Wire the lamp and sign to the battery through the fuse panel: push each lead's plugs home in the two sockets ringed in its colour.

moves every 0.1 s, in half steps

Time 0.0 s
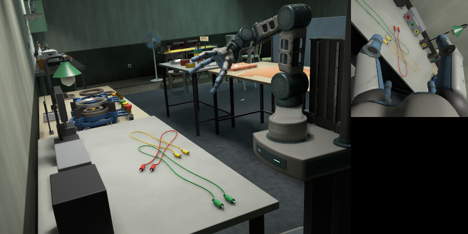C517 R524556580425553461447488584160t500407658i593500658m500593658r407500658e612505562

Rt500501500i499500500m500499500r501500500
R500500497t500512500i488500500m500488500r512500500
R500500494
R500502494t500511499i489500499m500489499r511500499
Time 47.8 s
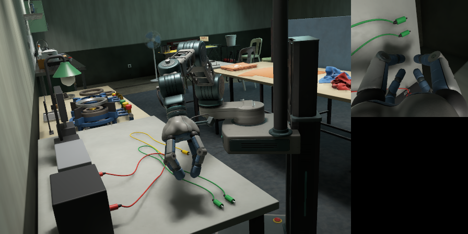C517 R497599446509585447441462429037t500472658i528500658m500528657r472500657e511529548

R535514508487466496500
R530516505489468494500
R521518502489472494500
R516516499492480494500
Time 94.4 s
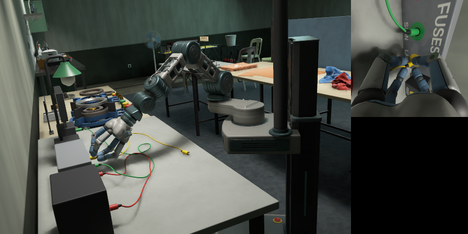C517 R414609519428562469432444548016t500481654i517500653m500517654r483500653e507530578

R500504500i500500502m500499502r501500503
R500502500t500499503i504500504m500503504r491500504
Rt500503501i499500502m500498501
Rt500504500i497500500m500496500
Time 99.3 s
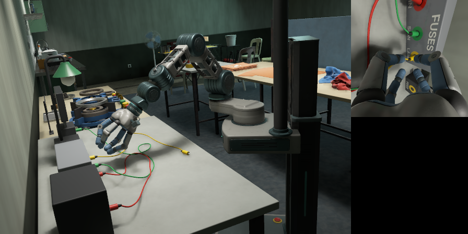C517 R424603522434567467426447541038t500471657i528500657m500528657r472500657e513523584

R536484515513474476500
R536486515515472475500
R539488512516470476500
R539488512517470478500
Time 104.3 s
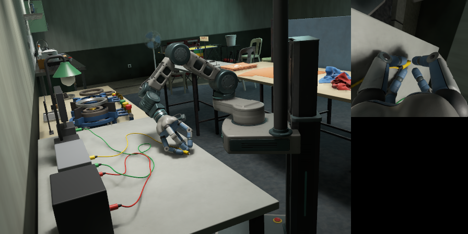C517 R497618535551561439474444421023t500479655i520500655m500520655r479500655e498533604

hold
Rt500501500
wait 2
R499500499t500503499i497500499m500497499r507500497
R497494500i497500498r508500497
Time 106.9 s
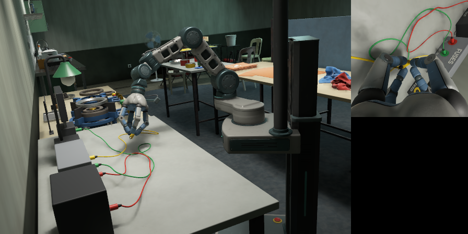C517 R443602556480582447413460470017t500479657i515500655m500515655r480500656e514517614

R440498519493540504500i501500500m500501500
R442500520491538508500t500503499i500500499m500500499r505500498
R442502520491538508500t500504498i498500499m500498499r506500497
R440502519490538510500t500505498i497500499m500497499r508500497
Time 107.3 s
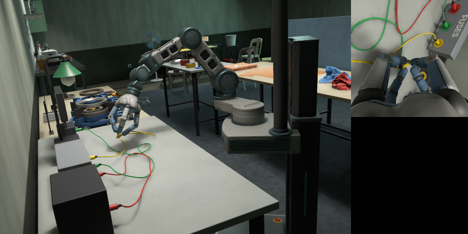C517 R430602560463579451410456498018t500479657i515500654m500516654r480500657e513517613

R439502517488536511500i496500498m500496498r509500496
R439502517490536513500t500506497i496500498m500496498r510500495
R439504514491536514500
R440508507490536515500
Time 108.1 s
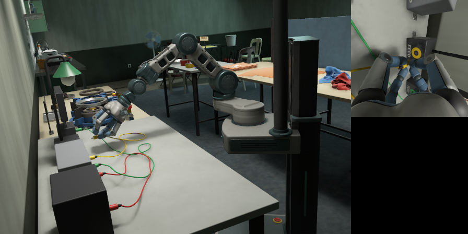C517 R404604565429563468430445546014t500479656i512500653m500512653r481500656e507523607

R483506497499506504500t500504498i500500501m500500501r507500497
Rt500502499i504500502m500504502r503500499
Rt500501499i505500502m500505502r502500499
R501500499t500502500
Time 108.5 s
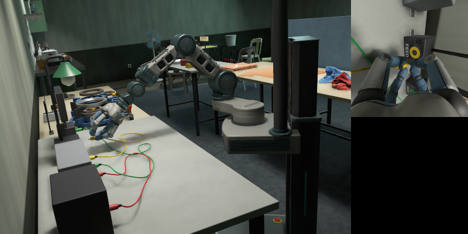C517 R402605565427561469433444548016t500479656i514500654m500514654r481500656e505524605

hold
hold
R500500500
hold
hold
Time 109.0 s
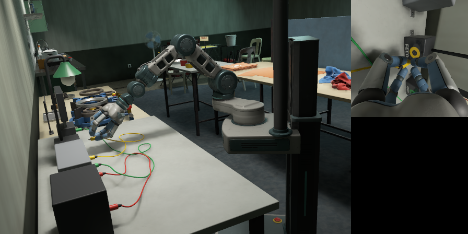C517 R402605565427561469433444548020t500478657i517500655m500517655r480500656e505524605

R488506487t500505498i496500499m500496499r507500497
R475512474t500509496i490500496m500490496r513500494
R472512471t500510495i489500495m500489495r514500493
R479506481r514500494
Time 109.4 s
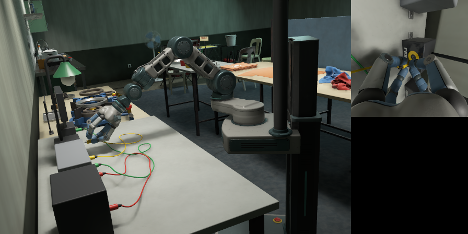C517 R398607561427562469432444548012t500480656i511500653m500511653r482500656e501526602

R486502488t500509496i495500497r513500494
R486500494t500508497i496500498m500496498r512500495
R489500494i497500499
R492500494t500507497m500497499r511500495
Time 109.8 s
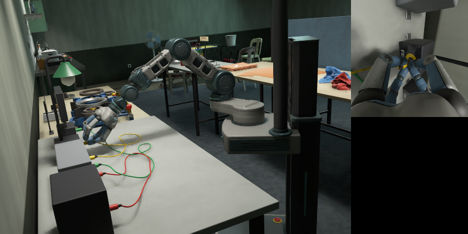C517 R395607559427561469432444548012t500480657i510500653m500511653r482500656e499527601

R493498496i498500499m500498499r510500495
R492498494t500508496i496500498m500496498r512500494
R492498497t500509496i494500497m500494497r513500493
R490500498t500510495i493500496m500493496r515500492
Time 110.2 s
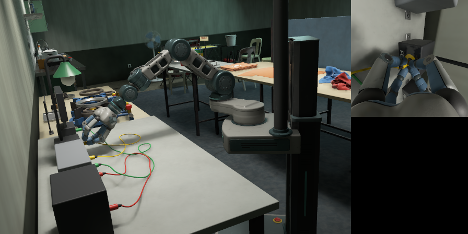C517 R394607559428562469432445548012t500480656i511500653m500511653r482500656e498528600

R492500497t500512495i491500495m500491495r517500491
R493500493t500513493i489500493m500489493r519500489
Rt500514493i488500492m500488492r521500488
R493498496r520500489
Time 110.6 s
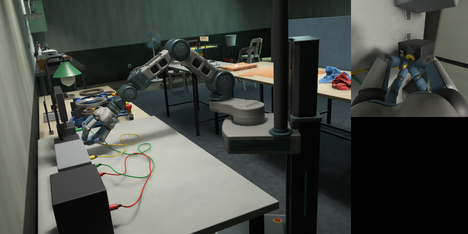C517 R394607558428562470432445548010t500481656i509500652m500510652r483500655e498528600

Rt500515493i487500492m500487492r522500488
Rt500516492i486500491m500486491r523500487
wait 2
Rt500514493i489500492m500488492r520500488
R494498497t500505497i500500499m500500499r508500495
R496498499t500495501i514500504m500513504r495500501
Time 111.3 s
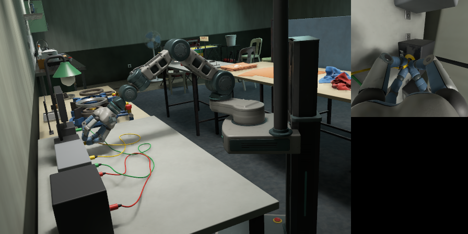C517 R394607558428562470432445548011t500480656i510500652m500510652r482500655e498528600

Rt500492501i518500505m500518505r490500502
Rt500492502r489500503
R500500500
R500496500t500498500i507500502m500507502r497500500
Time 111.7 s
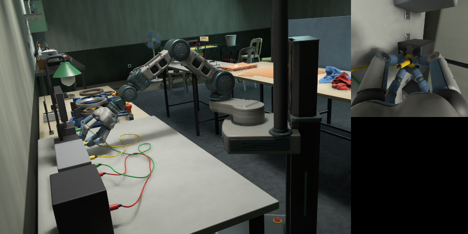C517 R394607558427562469432444548032t500472658i523500656m500523656r472500658e498528600

Ri507500503m500507503
R503498500t500501500i507500503m500507503
R507500502i508500503m500508503
R513506504m500507502
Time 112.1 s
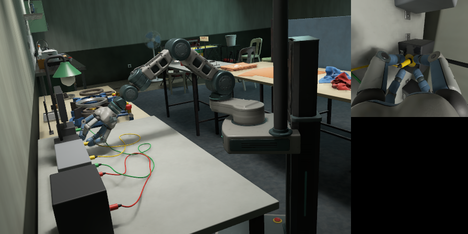C517 R395607559427561469432444548037t500472658i528500658m500528658r472500657e499527600

R518512507t500504500i499500501m500499501r504500501
R515514507t500506498i488500496m500488496r508500497
R508512503t500513494i476500490m500476490r519500492
R503510500t500504500i494500499m500494499r504500500
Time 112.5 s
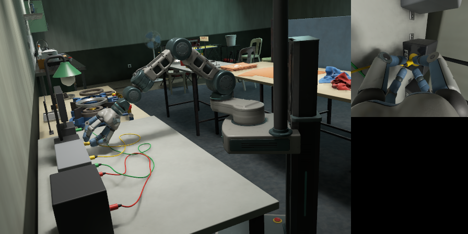C517 R397609560427561469433444548022t500479655i520500655m500520655r480500655e500527601

R500506500i500500502m500500502r501500503
Rt500499503i504500505m500504505r491500504
Rt500503501i500500502m500500502
Rt500504501i497500501m500497501
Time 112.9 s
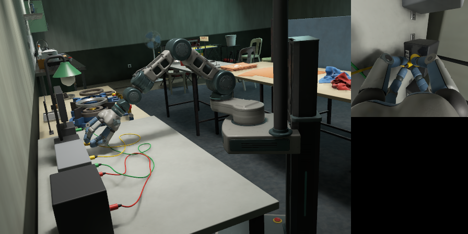C517 R397610560427561469433444548020t500480657i519500657m500519657r478500657e499528601

Rt500503499i496500498m500496498r506500498
Rt500510495i484500492m500484492r520500492
Rt500502500i499500500m500499500r505500500
Rt500499501i502500501m500502501r499500501
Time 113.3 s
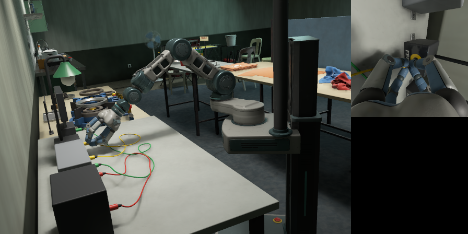C517 R397610560427561469433444548007t500485656i511500655m500512655r482500656e499528601

Rt500509496i490500495m500489494r512500494
Rt500518489i475500484m500475484r526500484
R497498500t500514492i481500489m500481489r520500489
R494496497t500510495i489500493m500487493r515500492
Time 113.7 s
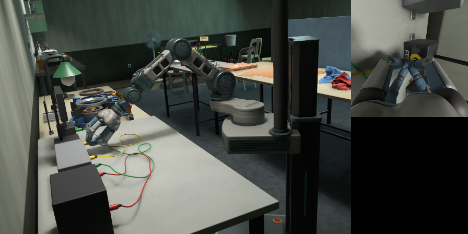C517 R397610560427561469433444548004t500487656i508500654m500510654r484500656e499527601

R492496494i490500495m500488494r514500493
R486498491t500510495i488500493m500486492r516500492
R483498488t500511494i486500492m500484491r517500491
R482498487t500512494i485500491m500483490r518500490
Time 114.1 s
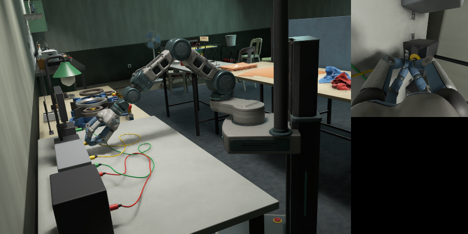C517 R397609560428562470432445548005t500487656i509500654m500510655r483500656e499528600

R479498487i486500491m500484490
R479502487t500511494i486500492m500485491r517500491
hold
hold
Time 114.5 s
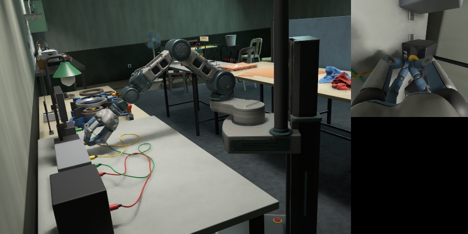C517 R396609559428562470432445548004t500487656i509500654m500510655r484500655e498528600

R489502494
R494502497
R500502500t500512494i486500491m500484490r517500490
R503502503
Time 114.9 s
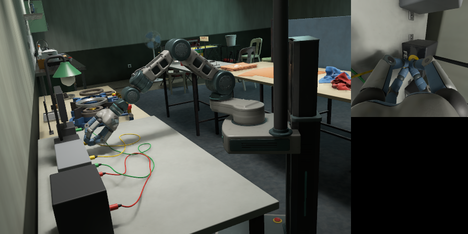C517 R396609559427562470432444548005t500487656i509500654m500510655r484500655e499528600

hold
R503502500t500509495i489500494m500487493r514500493
Rt500510495i488500493m500486492r515500492
R501500501i487500492
Ri488500493
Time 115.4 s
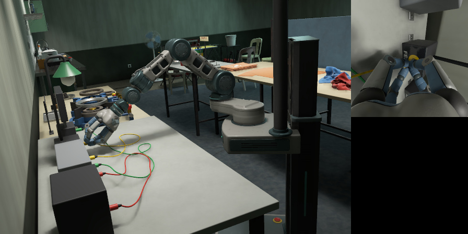C517 R396609559427561469433444548005t500487656i509500654m500511655r484500656e499528600

R500500500t500504497i495500496m500493495r509500495
R500498500t500493500i508500501m500507500r498500499
Rt500486501i518500503m500516502r490500502
R503496500t500486502i517500503m500516503r488500502
R504494501t500488501
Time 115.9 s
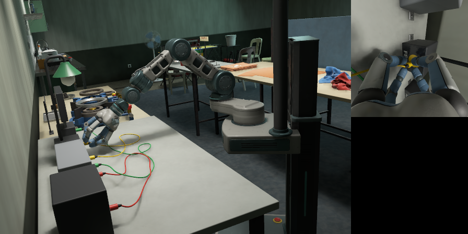C517 R396609559427561469432444548029t500475657i523500657m500523656r476500657e499527600

R504492501t500496501r495500501
R504496501r499500500
Rt500502500
hold
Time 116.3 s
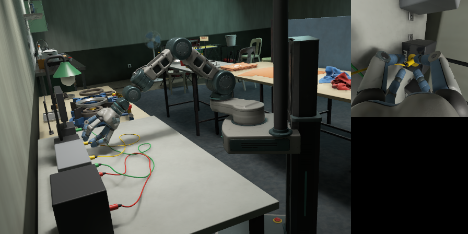C517 R397608559427561469433444548037t500472658i527500657m500528657r472500657e500527601

hold
R510492504
R524480510
R543462519
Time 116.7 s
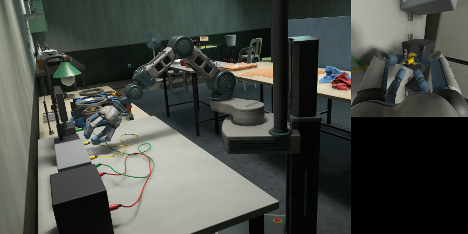C517 R401605561427561469433444548036t500472657i527500657m500528657r472500657e502525602

R558450525t500494500i507500500m500506500r494500500
R567442530t500488500i512500500m500512500r489500500
R573440530
R574440531t500494500
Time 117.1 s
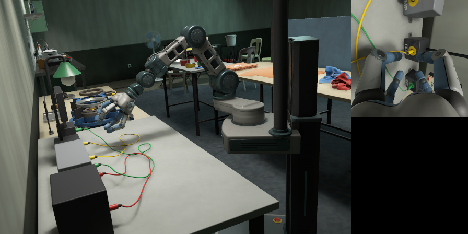C517 R415593567427561469433444548058t500461657i538500657m500538657r462500657e517515608

R574440531r497500500
R572440531
R569442528
R559450524
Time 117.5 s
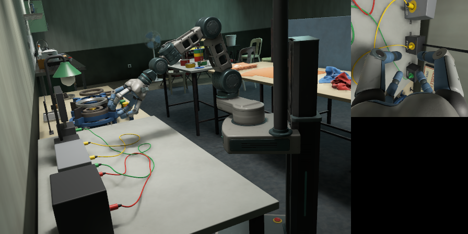C517 R430581573427561469433444548060t500461657i539500657m500539657r461500657e535508616

R548460521
R532474513
R518484507
R508492503
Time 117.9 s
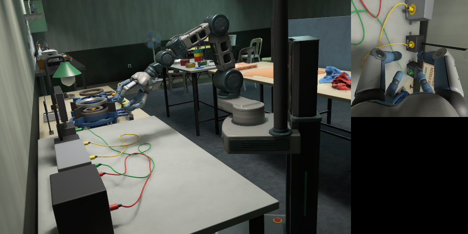C517 R436576576427561469433444548060t500461657i539500657m500539657r461500657e544506620

hold
hold
hold
hold
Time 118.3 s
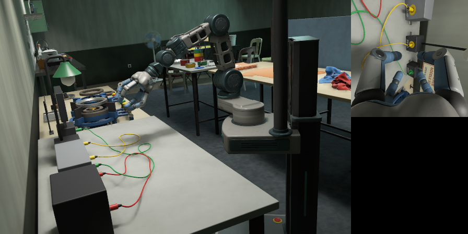C517 R436575576427561469433444548060t500461657i539500657m500539657r461500657e545506620

hold
hold
hold
hold
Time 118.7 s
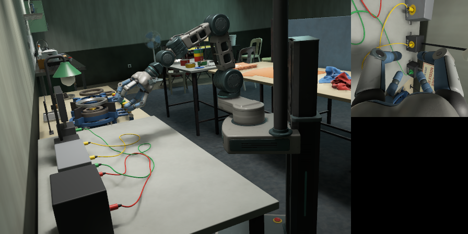C517 R436575576427561469433444548060t500461657i539500657m500539657r461500657e545506620

done
